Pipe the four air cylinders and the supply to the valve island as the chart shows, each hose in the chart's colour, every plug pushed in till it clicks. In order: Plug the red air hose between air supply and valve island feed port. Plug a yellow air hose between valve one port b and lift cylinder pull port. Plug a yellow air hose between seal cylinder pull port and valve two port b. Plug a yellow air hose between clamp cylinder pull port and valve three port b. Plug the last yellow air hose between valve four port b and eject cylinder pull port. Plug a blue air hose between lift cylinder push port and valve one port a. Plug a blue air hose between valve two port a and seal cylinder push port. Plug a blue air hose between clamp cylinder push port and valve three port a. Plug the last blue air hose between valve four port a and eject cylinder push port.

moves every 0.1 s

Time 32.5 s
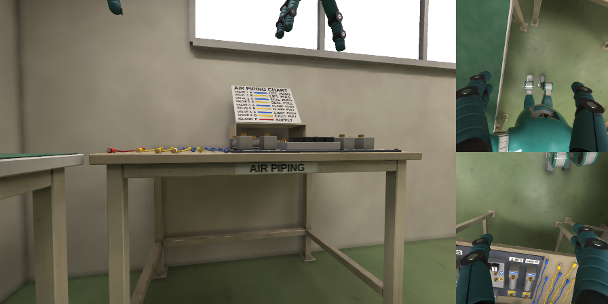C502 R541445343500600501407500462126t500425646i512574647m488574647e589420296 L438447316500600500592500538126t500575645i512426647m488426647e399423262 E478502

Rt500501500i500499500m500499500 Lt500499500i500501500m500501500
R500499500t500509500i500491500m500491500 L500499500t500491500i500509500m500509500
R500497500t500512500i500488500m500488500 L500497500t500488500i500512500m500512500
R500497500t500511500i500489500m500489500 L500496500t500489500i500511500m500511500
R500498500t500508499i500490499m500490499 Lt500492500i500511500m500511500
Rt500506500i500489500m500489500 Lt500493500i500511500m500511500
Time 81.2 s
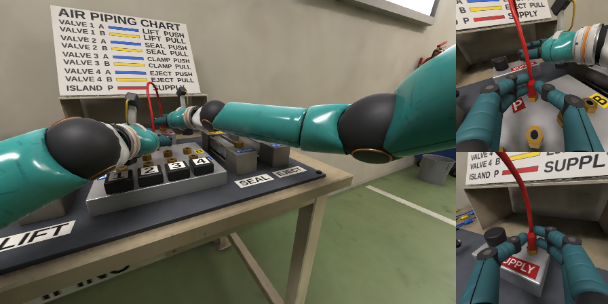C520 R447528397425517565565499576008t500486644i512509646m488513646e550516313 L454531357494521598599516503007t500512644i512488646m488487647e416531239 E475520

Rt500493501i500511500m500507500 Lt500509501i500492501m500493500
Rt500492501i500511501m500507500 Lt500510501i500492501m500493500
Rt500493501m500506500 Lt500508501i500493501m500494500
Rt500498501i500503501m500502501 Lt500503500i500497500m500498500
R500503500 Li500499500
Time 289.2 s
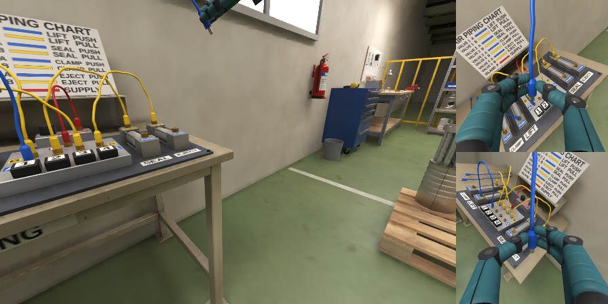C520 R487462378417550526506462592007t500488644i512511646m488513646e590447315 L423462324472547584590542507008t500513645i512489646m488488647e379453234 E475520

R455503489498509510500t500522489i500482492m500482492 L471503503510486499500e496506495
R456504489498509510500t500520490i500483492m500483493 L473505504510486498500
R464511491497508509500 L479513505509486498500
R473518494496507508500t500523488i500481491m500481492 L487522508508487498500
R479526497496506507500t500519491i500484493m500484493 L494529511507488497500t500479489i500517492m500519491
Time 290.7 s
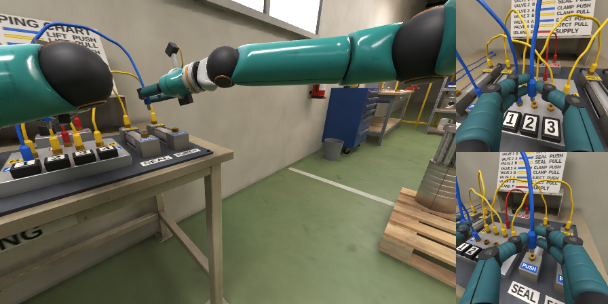C520 R448507375415524547548494588008t500487644i512511646m488513646e567492322 L408513342421524557560510579007t500513644i512489646m488488647e407511251 E475520

R485527508503501507500t500523488i500481491m500481492 L487528511505499506500e513524491
R487521508503500506500t500520490i500483492m500484493 L488522509504501505500e510518492
R490516505503500504500t500519491i500484493 L490516507503501504500t500475486i500520490m500522489e507513493
R494510503502501503500 L495510504t500479489i500518492m500519491e505508496
R497505501 L498504502t500481491i500516493m500518492
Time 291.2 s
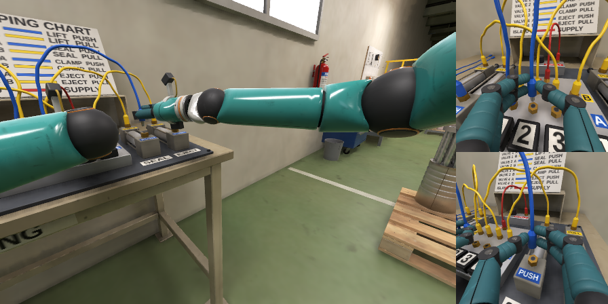C520 R440519378414512549549495587008t500487644i512511646m488513646e558508316 L402526347419513557558509581008t500513644i512489646m488488647e413520248 E475520

hold
hold
hold
R501505500 L500505500500500501500
R501510500501500499500 L500510500e507507497
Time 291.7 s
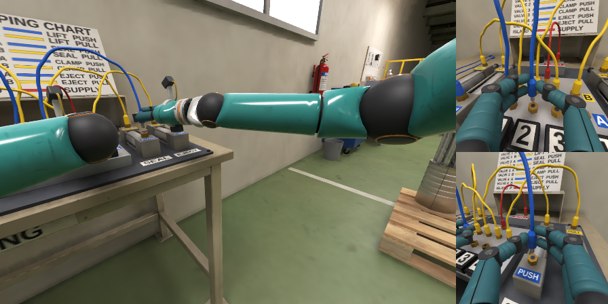C520 R440520378414512549549495587008t500487644i512511646m488513646e557510316 L402526347419512558559509581008t500513645i512489646m488488647e413520248 E475520

R501511500 L500512500500500501500e509510496
R500509500 L501509501e508508497
R500509500 L500508500e506507497
R500506500 L500506500e506506497
R500504500 L500504500e504504498
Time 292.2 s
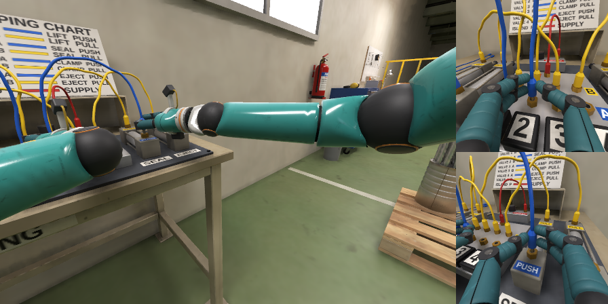C520 R440525378414512549549494587008t500487644i512511646m488513646e557513314 L402531348419511558559509581008t500513645i512489646m488488647e417525246 E475520

Lt500477488i500518491m500520490
Rt500522489i500481492m500482492 Lt500475486i500521490m500522489
Rt500525487i500479490m500480491 Lt500472484i500523488m500524488
Rt500527484i500477488m500478489
Rm500477489
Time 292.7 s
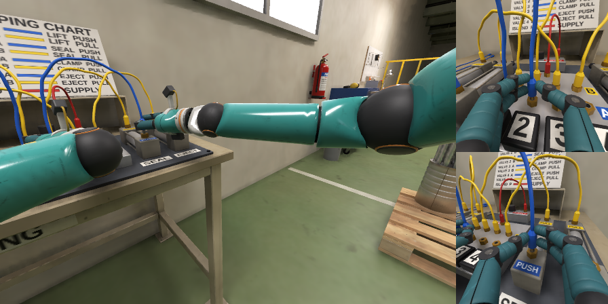C520 R440525378414512550549494587007t500488644i512511646m488513646e556513314 L402531348419511558559509581007t500513644i512489646m488488647e417525246 E475520

L500503500
R500505500499500499500 L500505500498500498500
R501509500499500498500 L501508500496500495500e504505498
R501512500499500497500 L500510500495500494500e507507498
R500514500498500497500 L500514500495500493500e508507497
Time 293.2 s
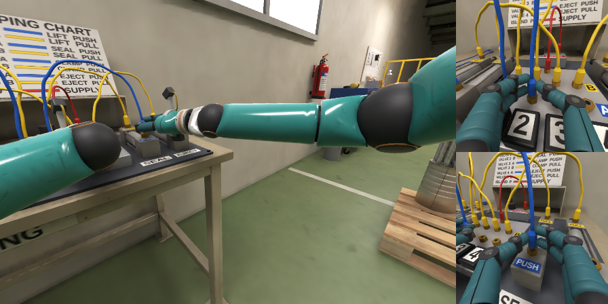C520 R440527379414514549549494587007t500488644i512511646m488513646e556513315 L402533348420518557559509580007t500513644i512489646m488488647e419526246 E475520

R500517501498500497500 L500517500496500495500e508507497
R500519501 L500519500e507508496
R500516500 L500516500
hold
R500516501
hold
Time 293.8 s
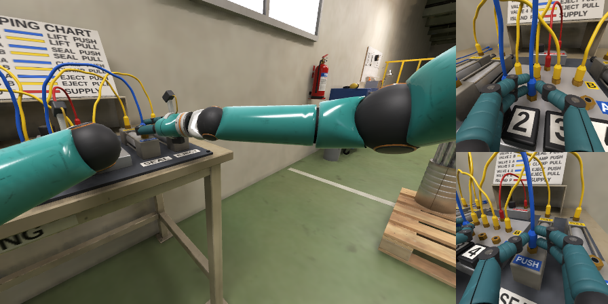C520 R440528379414514549549493587007t500488644i512512646m488514646e555513315 L402534348420519557559509580007t500513644i512489646m488487647e421528246 E475520

R500515501
R500511501 L499511501
R500506501 L499506500e505504498
R500502500 L499502500e506505498
R500498500 L500498500e505503499
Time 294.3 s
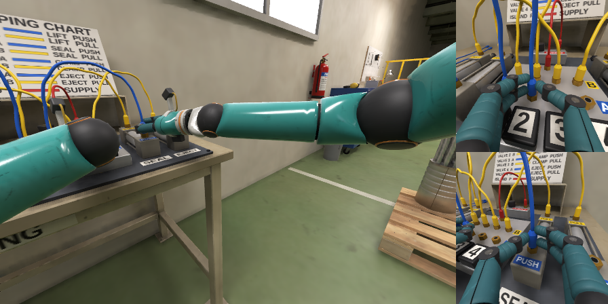C520 R440528378414515549549494587007t500488644i512511646m488514646e556511315 L402533348420521557559509580007t500513644i512489646m488488647e422529245 E475520

R500497500 L500498500e503501500
hold
Rt500522489i500481492m500481492 Lt500478488i500518492m500520490
Rt500521489 Lt500479489i500517492m500519491
Rt500522488i500481491m500481491 Lt500478489i500518492m500520491
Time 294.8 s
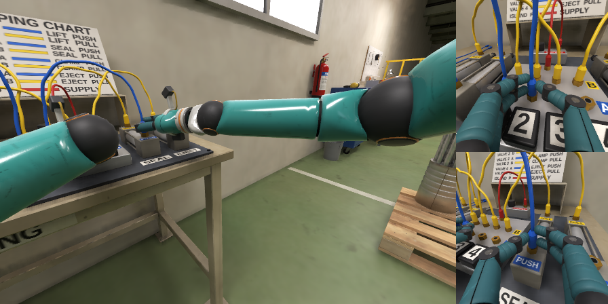C520 R441527378415517549549494587008t500488644i512511646m488514647e557510315 L403533347420522556559510580008t500513644i512489646m488488647e423529244 E475520

Rt500516493i500487494m500486494 Lt500485493i500512495m500514494
Rt500502498i500499498m500497498 Lt500498498i500500499m500502498
Rt500492501i500507500m500505500 Lt500507500i500492500m500494499
Rt500491501i500509500m500506500 Lt500508501i500491501m500493500
Rt500491501i500509501m500507500 Lt500508502i500491501m500493500
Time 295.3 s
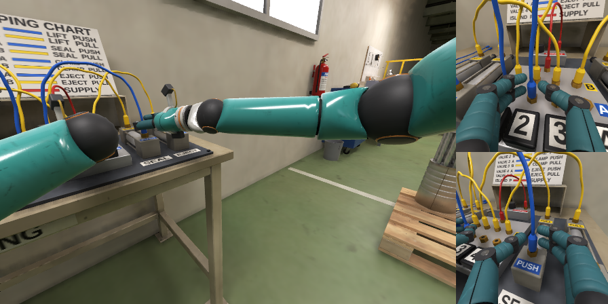C520 R440526378414516549549494587020t500481645i512518646m488518647e557510316 L402532348420522557559509580020t500519645i512482646m488482647e423529245 E475520

R500506500t500496501i500504501m500504500 Lt500504501i500496501m500496500
Rt500499500i500501500m500501500 Lt500501500m500499500
Rt500501500 Lt500499500
hold
R500502500 L500502500
R501503500
R502502499 L501501499
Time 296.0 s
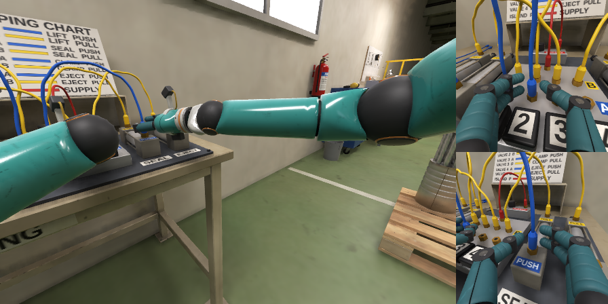C520 R441527378414516549549494587024t500479645i512520646m488520646e557510316 L403533347420522556559510580024t500521646i512480647m488480647e423529245 E475520

R507498496 L506498495
R514494493 L512495491
R520490490 L518490487
R523485488 L521484484
R526475487 L523475482
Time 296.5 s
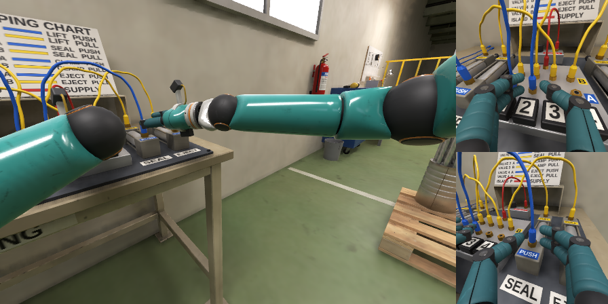C520 R447524375415516549549494587024t500479645i512520646m488520646e567509315 L408530343421522557560510580024t500521646i512480647m488480647e425532243 E475520

R527468487501499499500 L522468481499501501500e502500500
R523465490502498497500 L515464482497505502500e492497499
R517467494503496495500 L505464483495509503500e483496496
R511468497505494493500 L498465484493513504500e476495493
R509468499506494491500 L494464485492515505500e472492492
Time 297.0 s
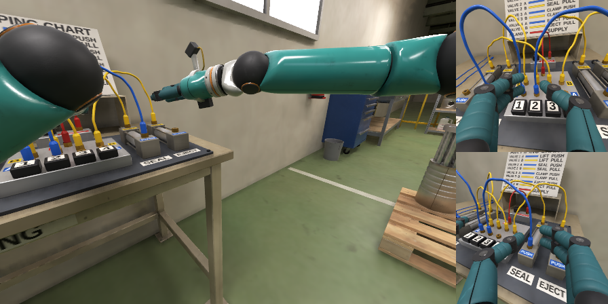C520 R459505370413520546544486589024t500479645i512520646m488520646e581491319 L416510333428524565569517570024t500521646i512480647m488480647e419531240 E475520

R509469499506494490500 L493464486491516505500e470489493
R510469500506494490500 L493464486491516505500e471486495
R510469500506494491500 L493464486491517505500e471484496
R509470500506494491500 L493464486492516505500e473482497
R508474500505495492500 L494469487493514505500e477482498
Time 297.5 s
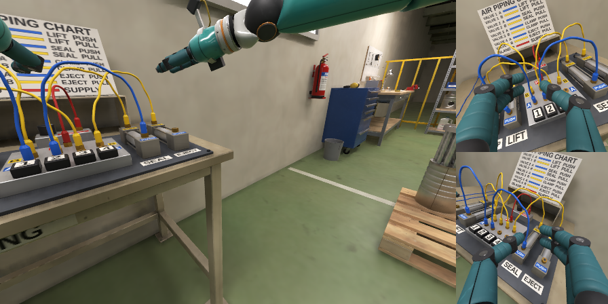C520 R464488369413530540531470590024t500479645i512520646m488520646e584459320 L413491325448529580584534542024t500521646i512480647m488480647e404523238 E475520

R507476500505496493500 L494473490494512504500e481483499
R506482499504496493500 L495477492494511503500e484484500
R505482500503496494500 L496478492495510503500e485483501
R505482500503497494500 L496480492495509503500
R506483501503497494500 L495480492495509502500
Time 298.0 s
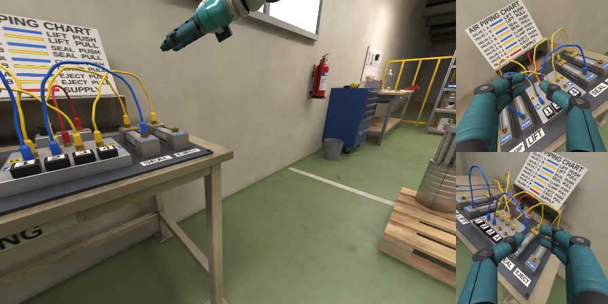C520 R467478369414535536521461590024t500479645i512520646m488520646e579430313 L411480321461535586588543522024t500521646i512480647m488480647e395514238 E475520

R507482501504497494500 L496479492495509502500
R507480501504497494500e486466481 L495476491494510503500
R508478501504496493500e492476484 L495474490494512504500
R507479500504496493500e498484488 L495475491494512504500
R506483500504497494500e502491492 L496479492495510503500e487477499
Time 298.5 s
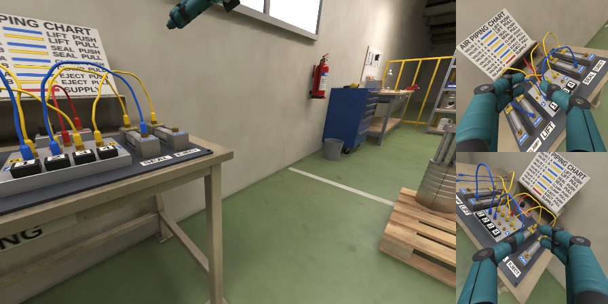C520 R471465369416543533509451587024t500479645i512520646m488520646e573414304 L408466316478543588587550498024t500521646i512480647m488480647e389503239 E475520

R504488500503498496500e502495495 L497485495497506502500e489481497
Re500498498 L499495498
R500499501 L500499500
hold
hold
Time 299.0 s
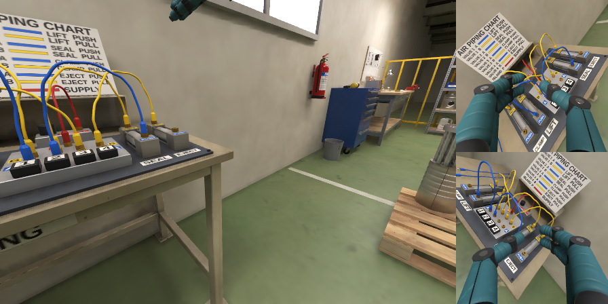C520 R473462369417545533506449586024t500479645i512520646m488520646e573412303 L408462314482545588586551492024t500521646i512480647m488480647e386499238 E475520

hold
hold
L499501501
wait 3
B501500501
B504502505
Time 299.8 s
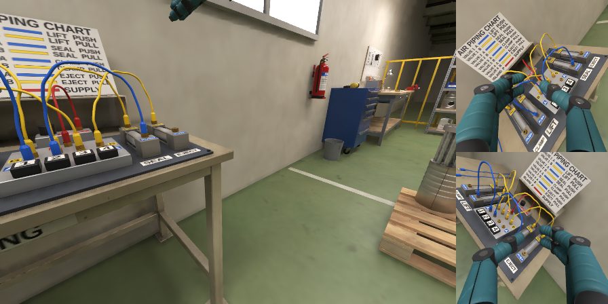C520 R472462369417545533506449586024t500479645i512520646m488520646e573412303 L407463315482545588586551492024t500521646i512480647m488480647e386499238 E475520

B509505513
B516508523
B522511532
B528515541
B533518548
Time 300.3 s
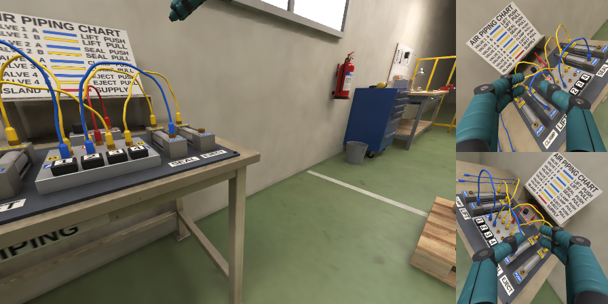C520 R473462369417545533506449586024t500479645i512520646m488520646e573412303 L407462314482545588586551492024t500521646i512480647m488480647e385499238 E475520

B538520555
B542523562
B545526568
B549528574
B552529577
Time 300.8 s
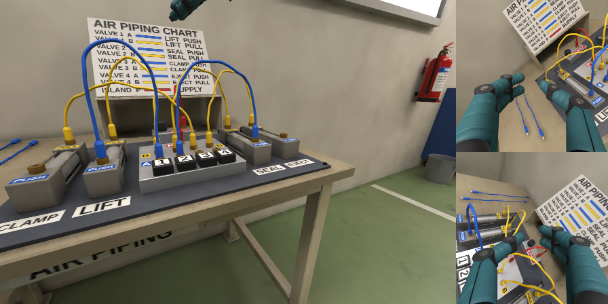C520 R472462369417545533506449586024t500479645i512520646m488520646e573412303 L407462314482545588586551492024t500521646i512480647m488480647e385499238 E475520

B554531580
B554532582
B554532582
B555531582
B554531581
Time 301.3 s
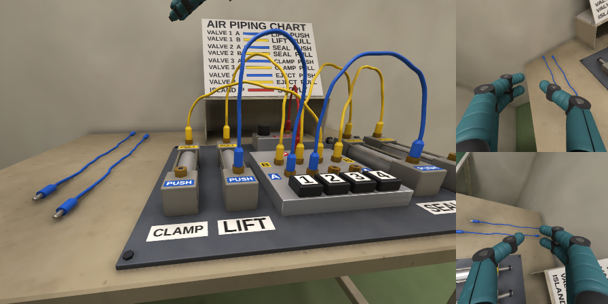C520 R472462369417545533506449586024t500479645i512520646m488520646e573412303 L407463314482545588586551492024t500521646i512480647m488480647e386499238 E475520

B552530578
B550529575
R500499498500500500500 B547527571
B544524566
B540521559
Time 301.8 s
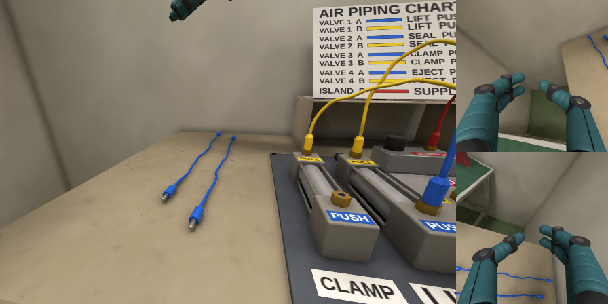C520 R472462369417545532506449586024t500479645i512520646m488520646e569412305 L407463315482545588586551492024t500521646i512480647m488480647e383499236 E475520

R501499499 B536519552
B530516544
B525513537
B519510529
B513507519
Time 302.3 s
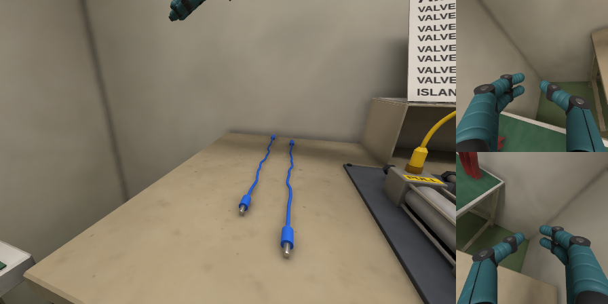C520 R472462369417545533506449586024t500479645i512520646m488520646e573412302 L407463315482545588586551492024t500521646i512480647m488480647e386499238 E475520

B506503509
hold
hold
hold
hold
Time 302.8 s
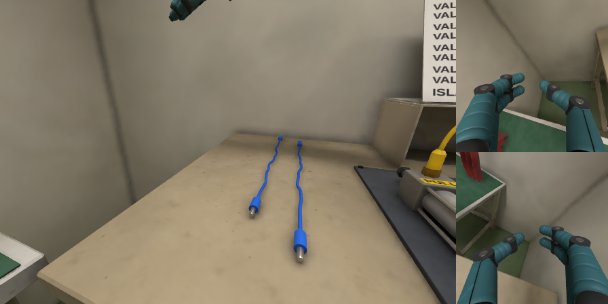C520 R472462369417545533506449586024t500479645i512520646m488520646e573412303 L407462315482545588586551492024t500521646i512480647m488480647e385499238 E475520

hold
hold
hold
hold
hold
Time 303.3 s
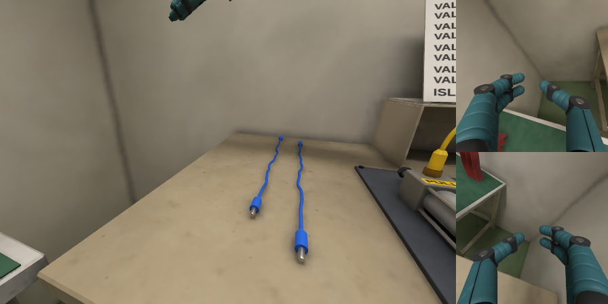C520 R472462369417545533506449586024t500479645i512520646m488520646e573412303 L407463315482545588586551492024t500521646i512480647m488480647e386499238 E475520

R499499502502500500500
R498498504504500500500
R498497506505500501500
R498497508507500501500
R497496510509500500500e500504503
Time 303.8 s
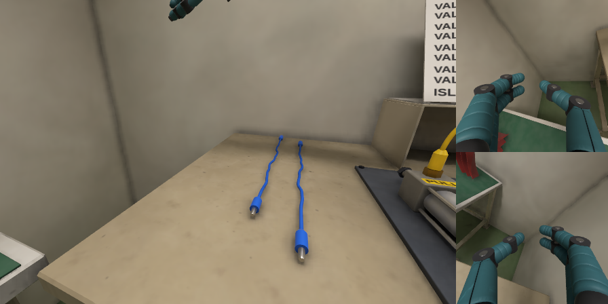C520 R472461372417541537507441581024t500479645i512520646m488520646e574414304 L407463315482545588586551492024t500521646i512480647m488480647e386499238 E475520

R497495511510501500500e498504504
R497494512512501500500e500506505
R499494515513502499500
R500495517514503498500
R501494519515503497500
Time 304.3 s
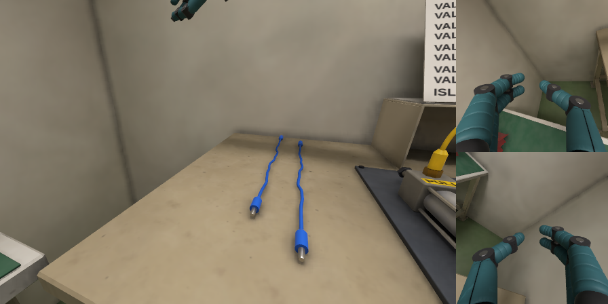C520 R471458380419534548507424565024t500479645i512520646m488520646e574417307 L407463315482545588586551492024t500521646i512480647m488480647e386499238 E475520

R504495520515504496500
R506496521515505495500
R509497522515505493500e504513508
R511498523515506491500e505515508
R515501523515507488500e506516508
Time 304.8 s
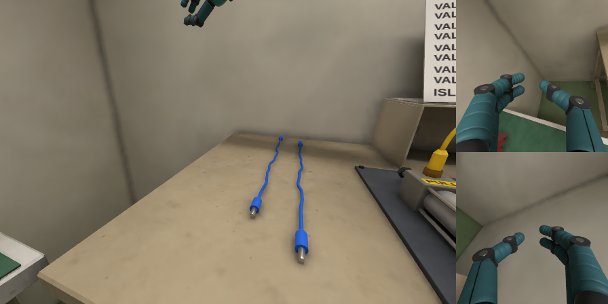C520 R476456392429529564501409541024t500479645i512520646m488520646e575423310 L407463315482545588586551492024t500521646i512480647m488480647e386499238 E475520

R518505523514507486500e506516508
R520503522513506485500e505514507
R522508521510506483500e506515506
R525511519508506482500e505516507
R527511517507505480500e507515505
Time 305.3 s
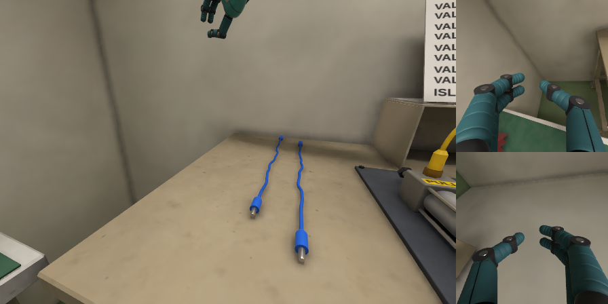C520 R488460404447535577476406525024t500479645i512520646m488520646e578432314 L407463315482545588586551492024t500521646i512480647m488480647e386499238 E475520

R528515515505504479500e506515505
R530517512503502478500e507514504
R530518509501500477500e508514503
R530519505499499477500e506512503
R530520502497497477500e508513502
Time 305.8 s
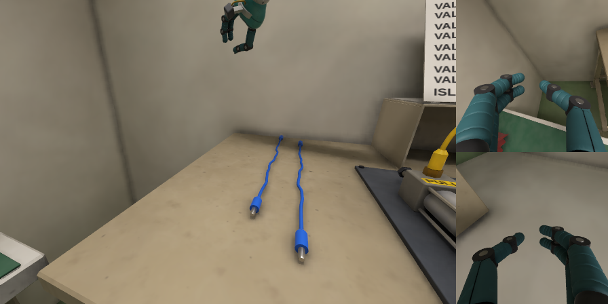C520 R505471408466552579440424524024t500479645i512520646m488520646e582439316 L407463315482545588586551492024t500521646i512480647m488480647e386499238 E475520

R530519500495495478500e509513501
R531521499493495479500e507511501
R535524498490496479500e507513501
R541527498486498481500e505515503
R547533497481500483500e502518504 Le501501501
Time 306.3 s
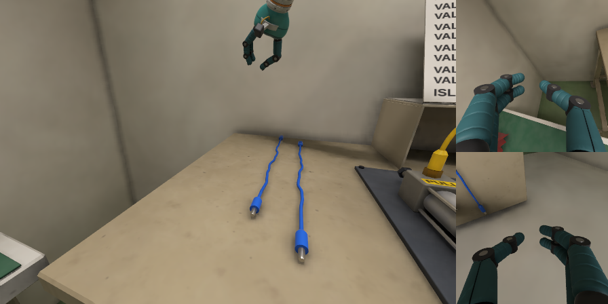C520 R525485407485576564415457531024t500479645i512520646m488520646e586446317 L407463315482545588586551492024t500521646i512480647m488480647e386499238 E475520

R547533493479501486500e500518505
R542531487478500489500e500517504
R538529483478499491500e500515503
R533524480479498494500e500513503
R528522479480497496500e501514502
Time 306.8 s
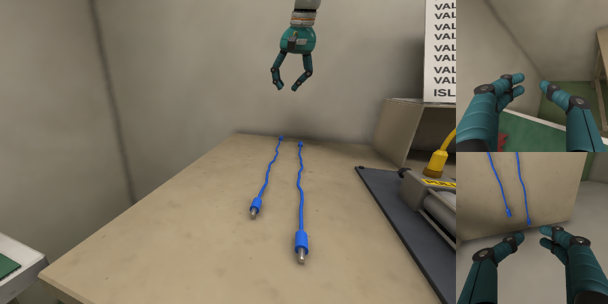C520 R546501397498596529410486540024t500479645i512520646m488520646e587455318 L407463314482545588586551492024t500521646i512480647m488480647e386499238 E475520

R523518480482496498500e501512501
R519515481484496499500e500511502
R515510483486496500500e500507500
R512511485488497501500e500509501
R509505489491497501500e500506500
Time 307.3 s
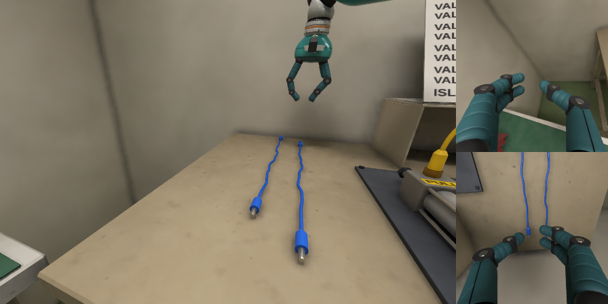C520 R555508387496600502407496536024t500479645i512520646m488520646e588461319 L407463315482545588586551492024t500521646i512480647m488480647e386499238 E475520

R507504492494498501500e501504500
R504502495497499500500
hold
R500500500499500500500
hold
